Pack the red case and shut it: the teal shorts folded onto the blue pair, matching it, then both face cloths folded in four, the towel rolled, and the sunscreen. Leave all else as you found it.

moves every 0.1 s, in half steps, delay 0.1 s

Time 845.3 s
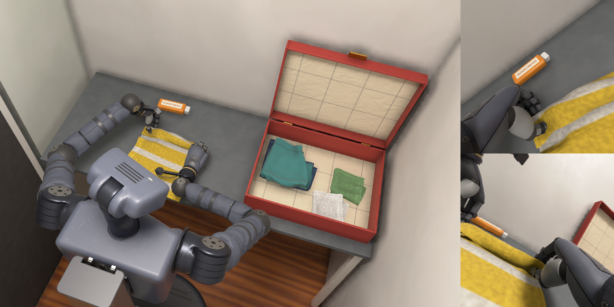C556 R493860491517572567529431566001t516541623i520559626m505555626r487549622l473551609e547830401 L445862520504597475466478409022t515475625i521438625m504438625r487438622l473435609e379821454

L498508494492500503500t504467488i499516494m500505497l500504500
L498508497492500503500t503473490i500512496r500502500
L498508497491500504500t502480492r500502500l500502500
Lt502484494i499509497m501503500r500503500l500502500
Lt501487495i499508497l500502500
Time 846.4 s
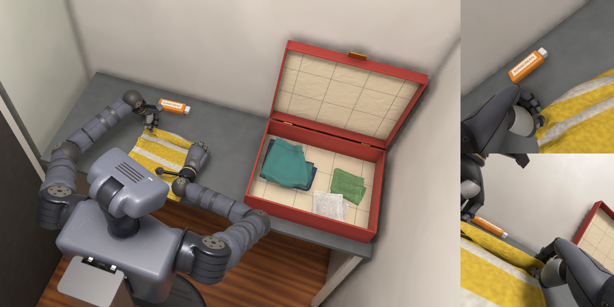C556 R493860491517572567529431566001t516541623i520559626m505555626r487549622l473551609e547830401 L445862518501595467466470411003t516462622i520444624m504443624r487445622l472444609e380820455

L496508493t503475488i499516494m500506498l500501500
Lt503474488m500506498r501502500l500502500
L498510497i500517494m500507498r501503500
Lt503474488i501518493l500502500
Lt503473487m501507497
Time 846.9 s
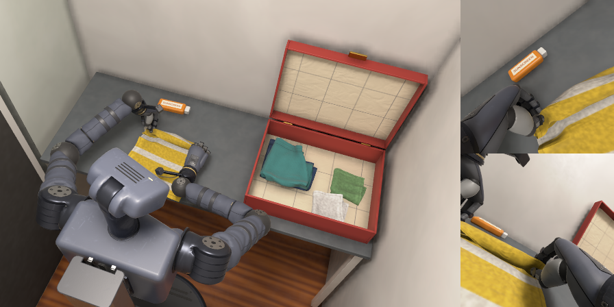C556 R493860491517572567529431566001t516541623i520559626m505555626r487549622l473551609e547830401 L444862518501595467466470411002t517462623i521445625m504445624r488448622l472446609e380820455

Lt502472487i499518493m501507497r500502500l500502500
hold
hold
Lt502471487i492514494m500508497r500502499l500501500
Lt502471486
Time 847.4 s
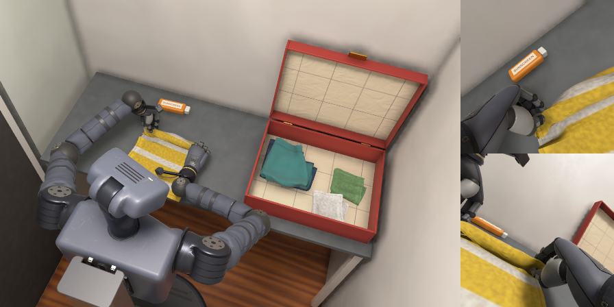C556 R493860491517572567529431566001t516541623i520559626m505555626r487549622l473551609e547830401 L444862518501594467466470411000t517461623i528448625m505445624r488449622l472448610e380820455

L501506497503502501500t502471486i492515493m500508497r500502499l500501500
L500500500507502500500t504471486i495518492r500502500
L501498504511502498500m500508497
L502498511511504495500
L504498517509504496500t507471486l500501500
